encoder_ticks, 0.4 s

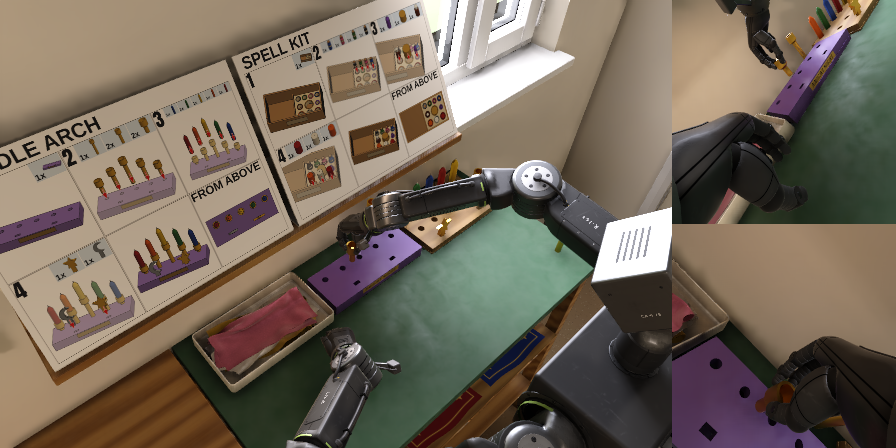R joints 98 11 -110 68 71 -54 63, 661 -2 102, -1 0 -100, 99 11 -1, 18, tips 12 23 104, 20 51 105, 2 56 105, -9 36 47, -18 35 43. L joints 103 68 -123 130 37 -39 62, 467 187 69, 15 -8 -99, -88 45 -17, 38, tips 13 -14 105, 18 -64 105, 3 -64 105, -10 -65 102, -23 -67 92. Torso joints 652. Base. Camera 19 597 1091, 53 -45 -72, -65 -76 0
3163,2168,793,2822,2861,1430,2761,18,12,23,104,20,51,105,2,56,105,-9,36,47,-18,35,43,3216,2821,653,3532,2465,1609,2754,38,13,-14,105,18,-64,105,3,-64,105,-10,-65,102,-23,-67,92,652,0,0,2048

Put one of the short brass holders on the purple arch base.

3125,2063,819,2699,2871,1438,2712,3,16,56,89,17,37,99,4,37,96,-9,35,47,-18,35,43,3216,2821,653,3532,2465,1609,2754,38,13,-14,105,18,-64,105,3,-65,105,-10,-64,102,-23,-67,92,652,0,0,2048
